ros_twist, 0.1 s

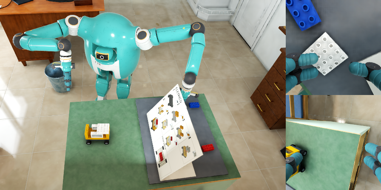R 417 -125 1020, 45 13 -88, -75 -48 -45, 99, tips 0 -59 146, 12 58 147, -12 58 147. L 261 557 902, -1 1 -100, 98 -17 -1, 42, tips 0 31 129, 12 -29 130, -12 -29 130. Base. Camera 1182 430 1964, -65 -9 -75, -22 97 8

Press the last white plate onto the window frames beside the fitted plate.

right_twist: {linear: {x: 0.000, y: 0.000, z: 0.000}, angular: {x: 0.00, y: 0.00, z: 0.00}}
right_gripper: {position: 0.100}
right_thumb: {thumb_x: 0.000, thumb_y: 0.000, thumb_z: 0.000}
right_index: {index_x: 0.000, index_y: 0.000, index_z: 0.000}
right_middle: {middle_x: 0.000, middle_y: 0.000, middle_z: 0.000}
left_twist: {linear: {x: -0.001, y: -0.003, z: -0.084}, angular: {x: 0.00, y: 0.00, z: 0.00}}
left_gripper: {position: 0.042}
left_thumb: {thumb_x: 0.000, thumb_y: 0.000, thumb_z: 0.000}
left_index: {index_x: 0.000, index_y: 0.000, index_z: 0.000}
left_middle: {middle_x: 0.000, middle_y: 0.000, middle_z: 0.000}
cmd_vel: {linear: {x: 0.000, y: 0.000}, angular: {z: 0.00}}
